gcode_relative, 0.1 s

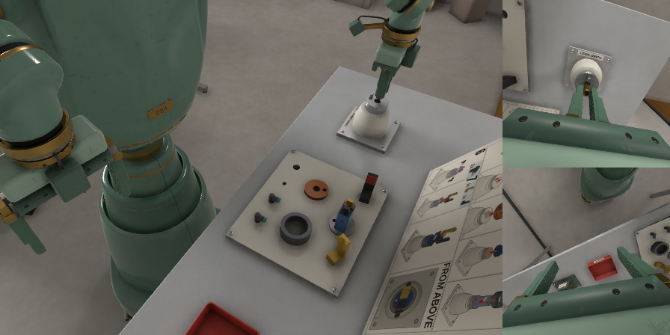R 348 -250 226, 0 0 -100, 0 100 0, 110. L 417 398 113, 0 1 -100, -23 97 1, 13. Base. Camera 703 -303 635, -47 48 -74, 71 70 0

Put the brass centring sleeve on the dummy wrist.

T2 G91 G1 X-0.2 Y-0.3 Z-2.4 A0.0 B0.0 C0.0 S0.0
